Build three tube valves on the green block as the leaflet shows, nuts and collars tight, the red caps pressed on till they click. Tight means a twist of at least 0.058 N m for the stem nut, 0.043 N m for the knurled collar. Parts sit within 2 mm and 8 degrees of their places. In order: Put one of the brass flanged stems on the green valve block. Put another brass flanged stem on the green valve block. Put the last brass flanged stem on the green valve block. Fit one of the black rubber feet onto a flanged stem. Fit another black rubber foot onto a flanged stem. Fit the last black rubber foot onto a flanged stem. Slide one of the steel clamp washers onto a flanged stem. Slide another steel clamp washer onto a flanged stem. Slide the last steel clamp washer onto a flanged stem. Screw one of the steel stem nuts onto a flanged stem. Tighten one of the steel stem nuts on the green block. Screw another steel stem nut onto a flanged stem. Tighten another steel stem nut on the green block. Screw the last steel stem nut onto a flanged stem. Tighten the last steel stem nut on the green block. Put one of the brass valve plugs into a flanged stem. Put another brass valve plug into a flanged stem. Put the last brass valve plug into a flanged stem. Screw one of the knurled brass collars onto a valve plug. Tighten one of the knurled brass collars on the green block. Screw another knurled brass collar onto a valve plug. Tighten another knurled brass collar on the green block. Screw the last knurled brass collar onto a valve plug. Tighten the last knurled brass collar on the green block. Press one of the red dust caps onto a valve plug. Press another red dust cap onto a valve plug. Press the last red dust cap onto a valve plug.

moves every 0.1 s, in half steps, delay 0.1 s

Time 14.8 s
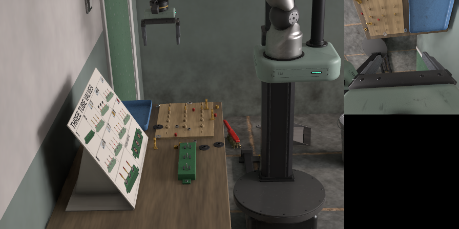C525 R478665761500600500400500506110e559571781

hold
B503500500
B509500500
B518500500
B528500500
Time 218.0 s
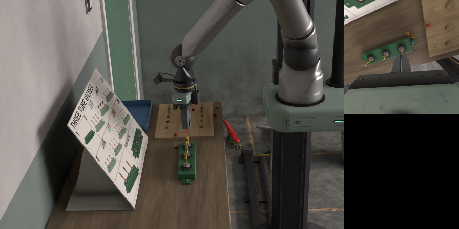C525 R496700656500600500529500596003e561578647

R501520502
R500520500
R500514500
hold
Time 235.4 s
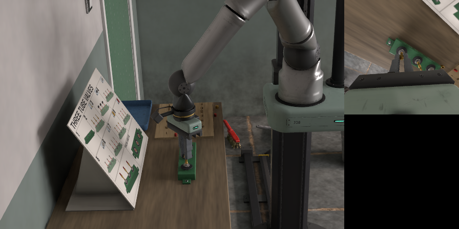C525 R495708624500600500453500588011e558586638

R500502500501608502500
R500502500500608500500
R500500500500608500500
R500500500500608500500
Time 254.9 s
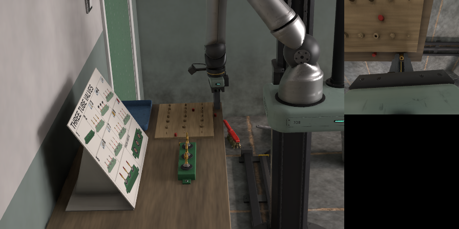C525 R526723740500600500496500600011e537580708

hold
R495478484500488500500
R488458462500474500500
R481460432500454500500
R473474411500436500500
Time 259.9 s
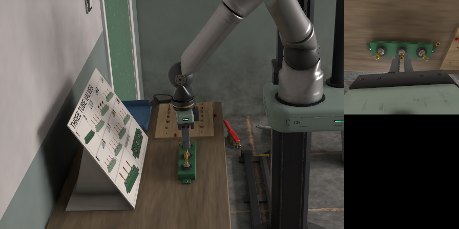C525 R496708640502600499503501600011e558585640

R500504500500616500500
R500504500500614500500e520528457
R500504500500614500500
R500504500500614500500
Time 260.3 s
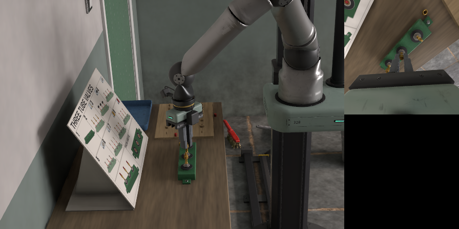C525 R496708640501600498579501561011e562589632

R500504500500614500500
R500504500500614500500e523538457
R500504500500614500500
R500504500500614500500
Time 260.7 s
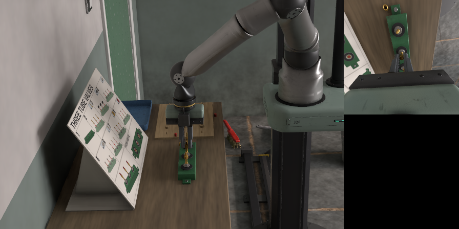C525 R496708640499600498598500479011e567596623

R500504500500614500500
R500504500503606501500
R500504500503566501500
R500504500500524500500
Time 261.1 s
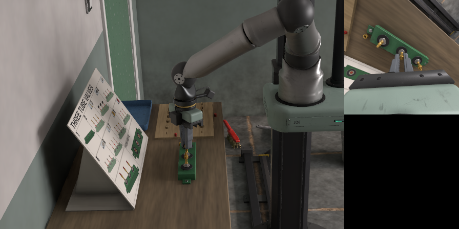C525 R496708640498600499549500413011e571604616

hold
hold
R500500500
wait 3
R500500500500500500510
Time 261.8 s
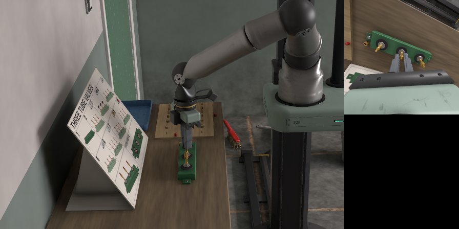C525 R496708640498600499540500408011e571604616

R500500500500500500509
R500500500500496500500
R500502500500462500500
R500502500500418500500
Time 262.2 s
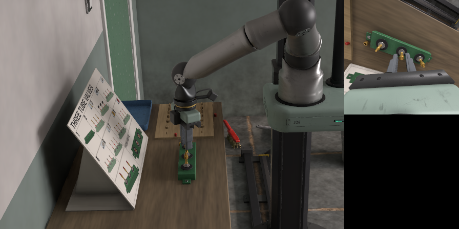C525 R496708640498600499541500409020e571604616

R500500500500394500500
R500500500500390500500e481468531
R500500500500390500500
R500500500502388499500
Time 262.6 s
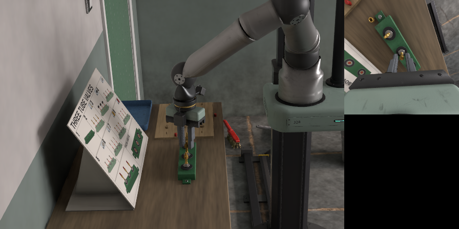C525 R496709640499600498591500460020e567597622

R500498500502388499500
R499500498500390500500
R500500500500390500500e481476533
R500500500500388500500
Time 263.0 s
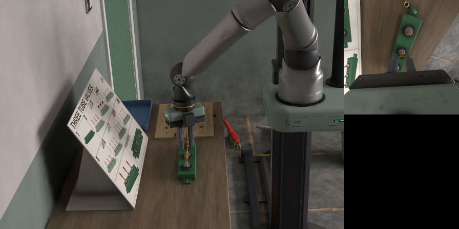C525 R496709640500600499590500543020e563590630

R500500500500388500500
R498498501500390500500
R500498500500390500500
R502500499500390500500
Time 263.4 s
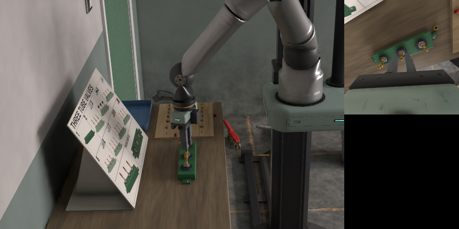C525 R495709640501600499526500597020e558585638

R500500500500390500500
R500500500500390500500e486488530
R500500500500390500500
R500500500500390500500
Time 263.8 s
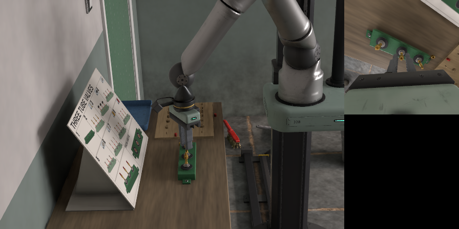C525 R496709640501600500444500583020e554582646

R500498500498390501500
R500500500498390501500
R500500500500390500500
R500500500500392500480
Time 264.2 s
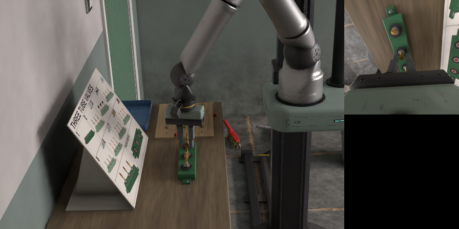C525 R496708640500600500401500512020e550579654

R500500500500428500500
R500500500500474500500
hold
R500500500500500500500
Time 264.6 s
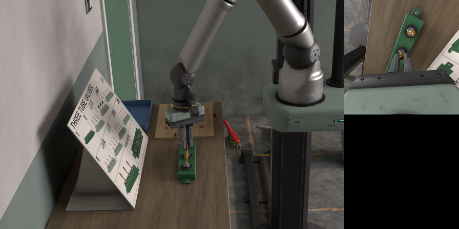C525 R496708640500600500409500459011e548578659

hold
hold
R500500500500546500500
R500500500500594500500e519504467
R500500500500608500500
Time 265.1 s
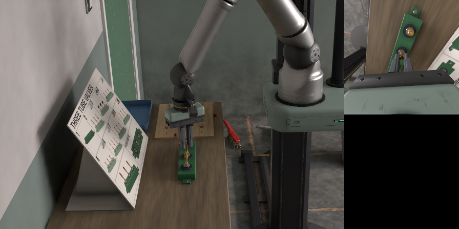C525 R496708640500600500404500473011e548579658

R500500500500608500500
R500500500500608500500
R500500500500608500500
R500500500500608500500
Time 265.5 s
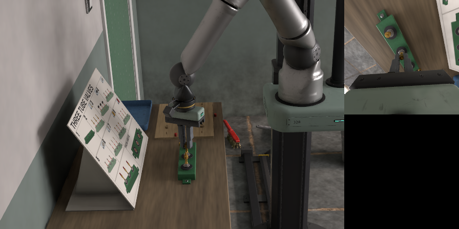C525 R496708640500600500415500553011e553580650

R500500500500608500500
R500500500501608502500e523518457
R500500500501608502500
R500500500500608500500
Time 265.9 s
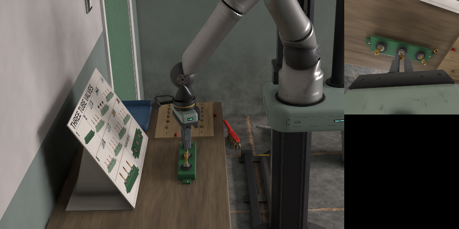C525 R496708640500600500483500599011e557583642

R498502501500608500500
R500502500500608500500
R500500500500608500500e521528458
R500500500500608500500
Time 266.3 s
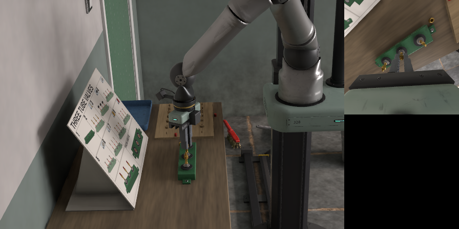C525 R496709640500600500562500578011e561588634

R500500500500608500500
R500500500500608500500
R500500500500608500500
R500502500501608502500e519536462
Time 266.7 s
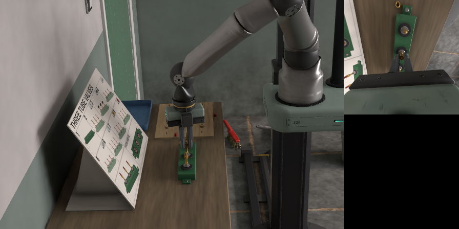C525 R496708640500600500600500506011e565594625

R500502500501608502500
R500500500500608500500
R498500501500608500500e513538471
R498500501500608500500
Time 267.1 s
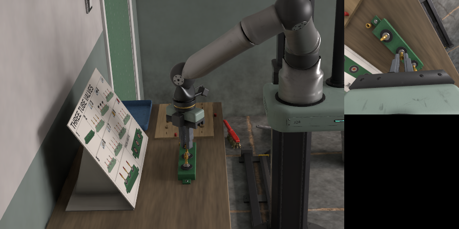C525 R496709640500600500571500430011e569602618

R500500500500600500500
R500500500500562500500
hold
hold
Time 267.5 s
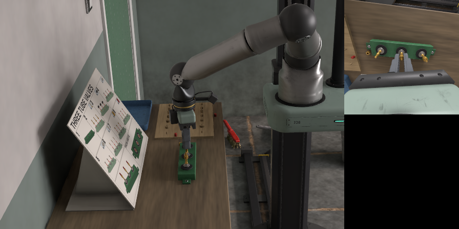C525 R496709640500600500511500401011e571608613

R500502500500500500500
R500500500500500500510
R500500500500500500509
hold
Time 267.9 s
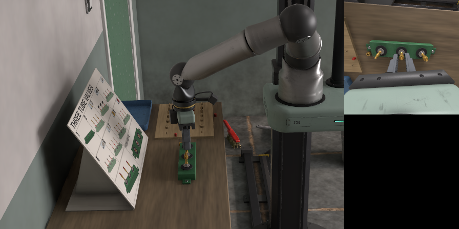C525 R496709640500600500510500401021e571608613

hold
R500500500500492500500
R500500500500454500500e499490506
R498498501500412500500
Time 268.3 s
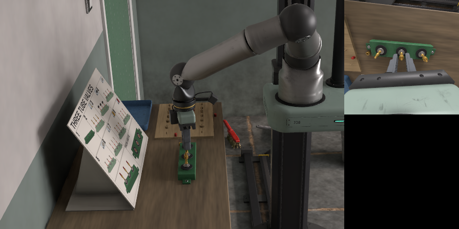C525 R496709640500600500517500402020e571608613

R500498500500394500500
R500500500500392500500
R500500500500392500500e488468526
R500500500500392500500
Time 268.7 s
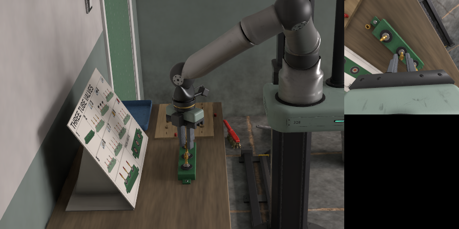C525 R496709640500600500583500444020e569601619

R500500500500392500500
R500498500500392500500
R500498500500392500500
R500500500500392500500e483474534
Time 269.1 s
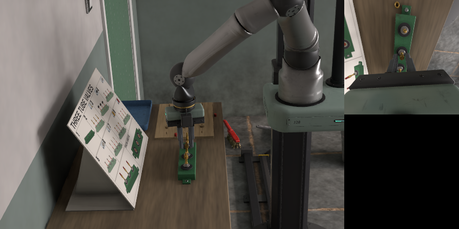C525 R495708640500600500597500524020e565594626

R500500500500392500500
R502500499500392500500
R501500502500392500500
R500500500500392500500
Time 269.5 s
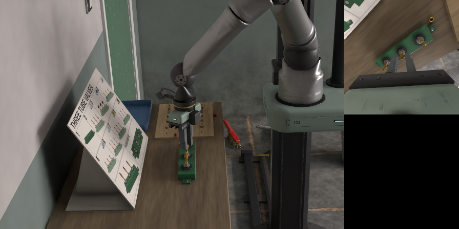C525 R496708640499600500547500588020e561588634

R500500500500392500500
R500500500502392499500e481486531
R500500500502392499500
R500500500500392500500
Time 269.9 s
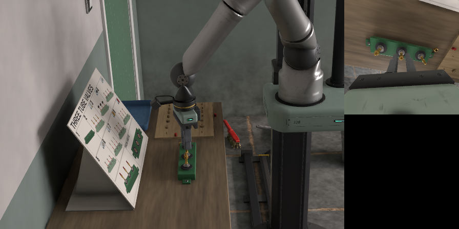C525 R496709640500600500465500594020e557583643

R498498501500392500500
R500500500500392500500
R500500500500392500500
R501500502500392500500e485494528
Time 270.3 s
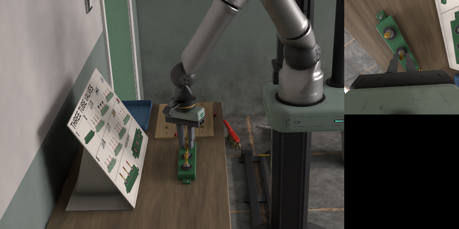C525 R496709640500600500407500537020e552580651

R500500500500392500500
R501500497500400500480
R500500500500438500500
R500500500
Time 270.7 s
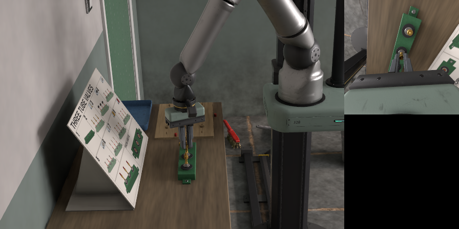C525 R495708640500600500407500462011e549579658

hold
hold
R500500500500500500500
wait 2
R500500500500546500500
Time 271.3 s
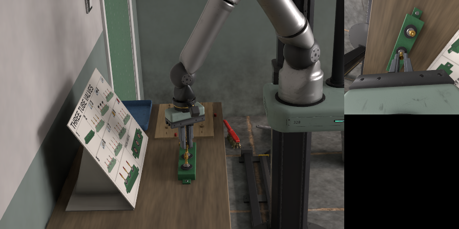C525 R496709640500600500409500459011e548579658

R500500500500594500500
R500500500500608500500
R500500500500608500500
R500500500500608500500
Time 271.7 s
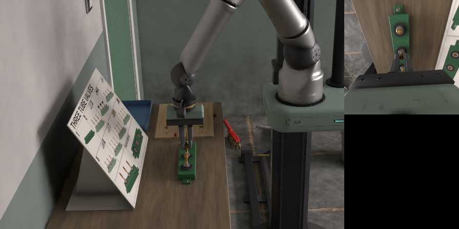C525 R496709640500600500401500514011e551579654

R500500500500608500500e521512461
R500500500500608500500
R500500500500608500500
R500500500500608500500
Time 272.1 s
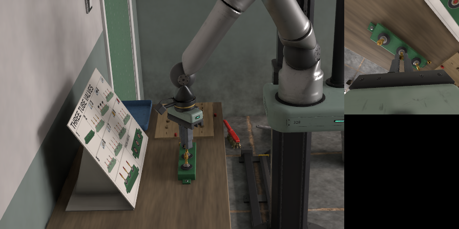C525 R496709640500600500444500583011e555582646

R500500500500608500500
R500500500500608500500
R500502500500608500500e520524457
R500502500500608500500
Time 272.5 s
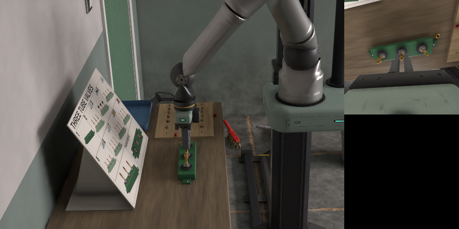C525 R496708640500600500525500597011e559585638

R499500498500608500500
R500500500500608500500
R500500500500608500500
R500500500500608500500e520534460
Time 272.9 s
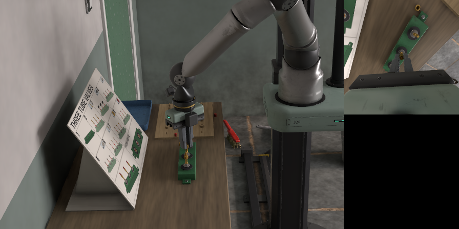C525 R496709640500600500589500546011e564591629

R500502500500608500500
R500502500501608502500
R498500501500608500500
R500500500500608500500e515538467
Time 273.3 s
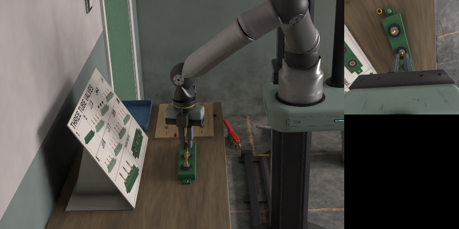C525 R496709640500600500594500465011e568599621

R500500500502608499500
R500502500500608500500
R500502500500600500500
R500500500500562500500
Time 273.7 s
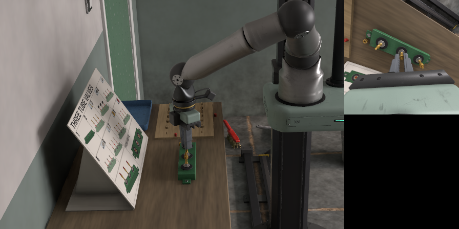C525 R496709640500600500537500407011e571606614

hold
R500500500500502500500
hold
R500500500500500500510
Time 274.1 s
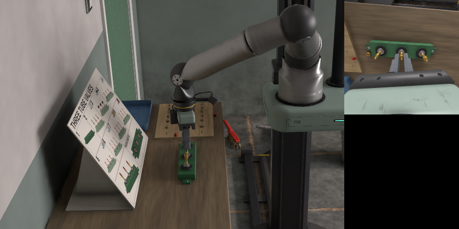C525 R496709640500600500510500401011e571608613

R500500500500500500509
hold
hold
R500500500500492500500e502504499
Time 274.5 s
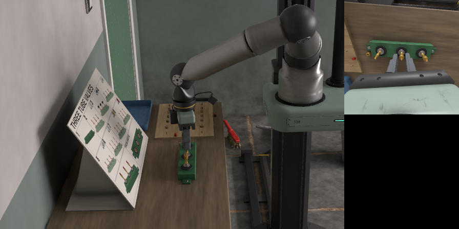C525 R496709640500600500510500400020e571608613

R500500500500454500500e499492506
R500498500500412500500
R499498503500396500500
R500500500500392500500
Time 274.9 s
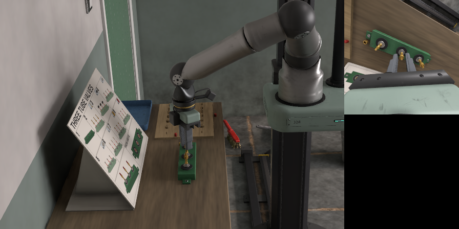C525 R496709640500600500553500415020e571606615

R500500500500392500500e488468526
R500500500500392500500
R500500500500392500500
R500498500500392500500
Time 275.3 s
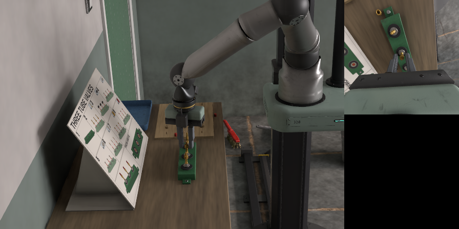C525 R496709640500600500598500482020e567598621

R500500500500392500500
R500500500500390500500e483474534
R500500500500392500500
R500500500500392500500
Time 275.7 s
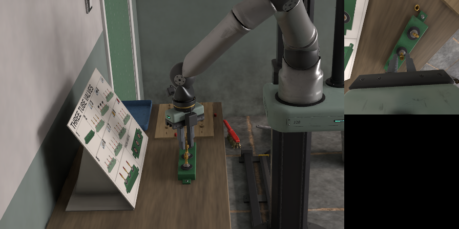C525 R495709640500600500579500562020e564591629

R500500500500392500500
R500500500500392500500
R500498500500392500500
R500498500500392500500
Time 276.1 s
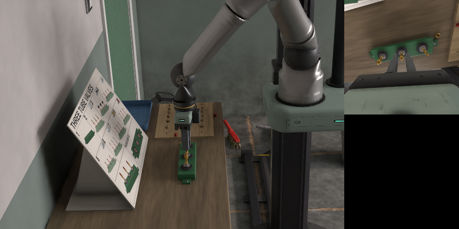C525 R495709640500600500507500600020e559585638

R500500500502392499500e484486531
R500500500502392499500
R500500500500392500500
R501500502500392500500
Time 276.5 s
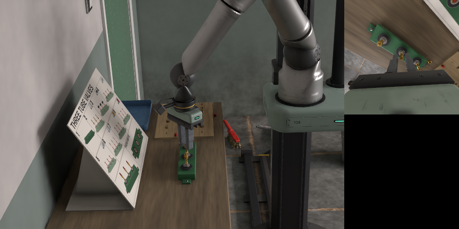C525 R495709640500600500430500571020e555582646

R500500500500392500500
R500500500500392500500
R500500500500392500500e485494528
R500500500500400500480
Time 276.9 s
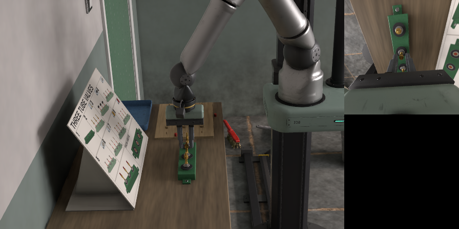C525 R496708640500600500400500495020e550579654

R500500500500440500500
R500500500500480500500
hold
hold
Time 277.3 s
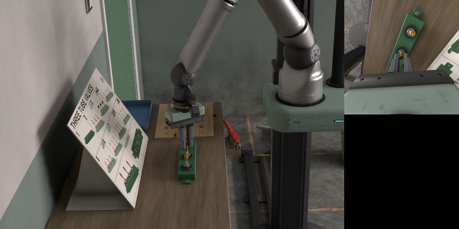C525 R496709640500600500409500458011e548579658

hold
R500500500500548500500
R500500500500594500500
R500500500500606500500
R500500500500606500500
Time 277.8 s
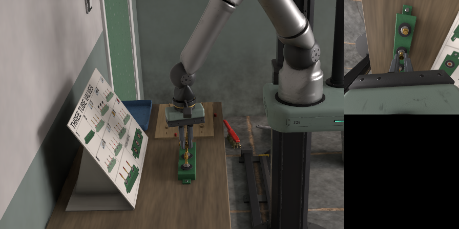C525 R496709640500600500400500493011e550579655

R500500500500608500500e519510462
R500500500500608500500
R500502500500608500500
R500502500500606500500
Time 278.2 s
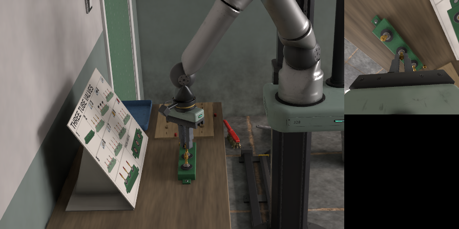C525 R496709640500600500428500569011e554581647

R500502500500606500500
R500502500500608500500e521520458
R500502500500608500500
R500502500500608500500
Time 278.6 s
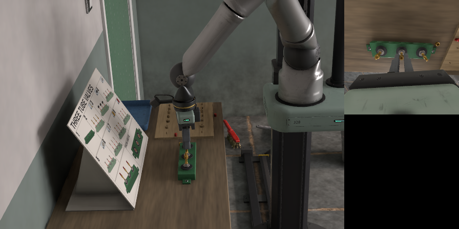C525 R496709640500600500503500600011e558585639

R500502500500608500500
R500502500500606500500
R500502500500606500500e520532457
R498502501500608500500
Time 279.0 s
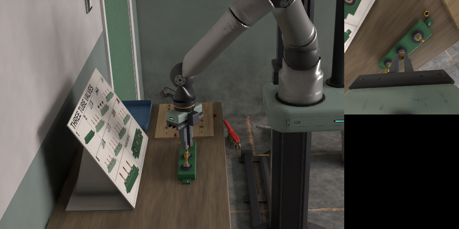C525 R496709640500600500576500565011e562590631

R500502500501608502500
R500502500501608502500
R500502500500608500500
R500502500500606500500
